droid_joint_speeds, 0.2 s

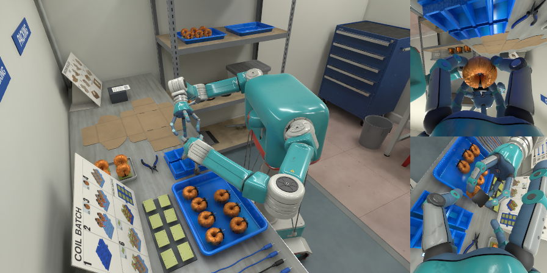R joints 78 23 -35 89 -88 76 -113, 463 82 1010, -8 78 -62, 100 10 0, 75, tips 0 -45 123, 96 0 108, 0 44 123, -94 0 111. L joints 72 76 -59 113 -46 43 82, 454 135 971, 9 -86 -51, 73 40 -55, 56, tips 0 37 122, 34 0 123, 0 -33 123, -35 0 123. Torso joints 323. Base. Camera 511 956 1604, -11 -81 -58, -99 16 -2

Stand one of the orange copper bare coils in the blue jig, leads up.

[0.01, -0.01, 0.00, -0.04, 0.02, 0.01, -0.04, 0.40, 0.000, 0.000, 0.000, 0.000, 0.000, 0.000, 0.000, 0.000, 0.000, 0.000, 0.000, 0.000, -0.01, 0.00, 0.00, 0.00, 0.00, 0.00, -0.01, 0.68, 0.000, 0.000, 0.000, 0.000, 0.000, 0.000, 0.000, 0.000, 0.000, 0.000, 0.000, 0.005, 0.000, -0.007, 0.000, 0.00]
